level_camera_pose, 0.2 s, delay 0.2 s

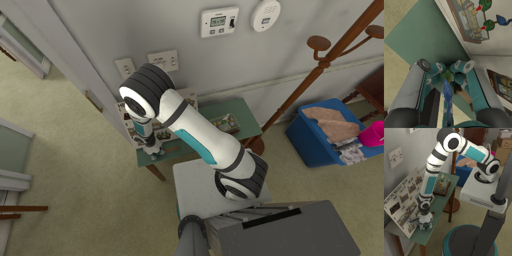R -225 897 313, 0 100 0, 96 0 28, 28, tips 0 -22 146, 20 -6 146, 13 17 146, -13 18 146, -22 -7 146. Camera 914, 0 88 47, 100 0 0
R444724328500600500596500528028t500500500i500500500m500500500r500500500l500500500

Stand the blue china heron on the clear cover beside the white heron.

R444723328500600500596500528012t500509496i487505492m492489492r508489493l514504492
